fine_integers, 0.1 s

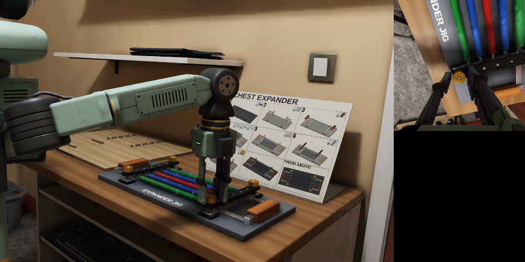R 434 -475 67, 0 0 -100, 96 -28 0, 35. Base. Camera -174 -944 354, 75 64 -19, 66 -75 5
43448,-47489,6745,25097,18883,53,3527,0,0,0

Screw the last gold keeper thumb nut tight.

43374,-47557,6745,20210,24051,55,3530,-1,8,0
